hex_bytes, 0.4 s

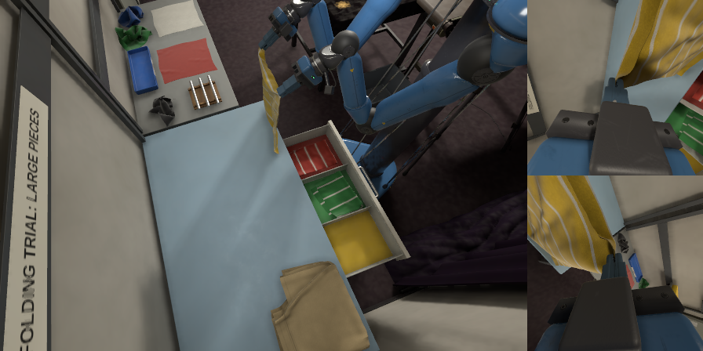R -26 642 809, -74 58 -33, -62 -79 -1, 3. L 36 633 581, -79 58 -19, 55 81 21, 2. Base. Camera 1826, -4 91 41, 100 4 0

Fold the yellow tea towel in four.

7AB8FF71776783A6BFFFF87B7A86CF8BA7DC76AF8A800800800
